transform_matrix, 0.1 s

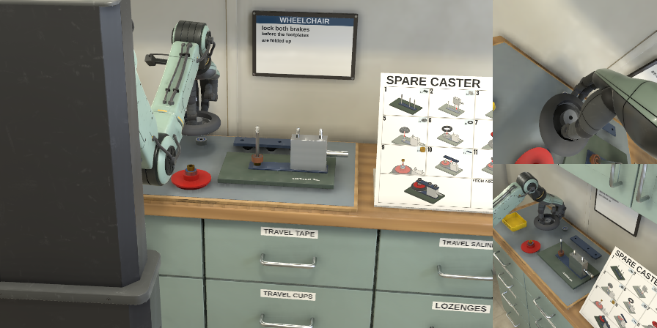R 724 -64 1031, 0 0 -100, 100 -4 0, 71, tips 19 9 149, 30 99 150, 8 99 150, -14 52 67. Base. Camera -1099 -354 1788, 90 8 -43, 9 -100 0
matrix: 0.040 0.999 -0.005 0.724 0.999 -0.040 -0.004 -0.064 -0.004 -0.005 -1.000 1.031; gripper: 0.071; thumb: 0.019 0.009 0.149; index: 0.030 0.099 0.150; middle: 0.008 0.099 0.150; ring: -0.014 0.052 0.067
base: 0.000 0.000 0.000

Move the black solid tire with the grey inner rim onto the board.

matrix: 0.039 0.999 -0.001 0.730 0.999 -0.039 -0.001 -0.037 -0.001 -0.001 -1.000 0.991; gripper: 0.056; thumb: 0.019 0.030 0.147; index: 0.030 0.089 0.149; middle: 0.007 0.089 0.148; ring: -0.013 0.051 0.068
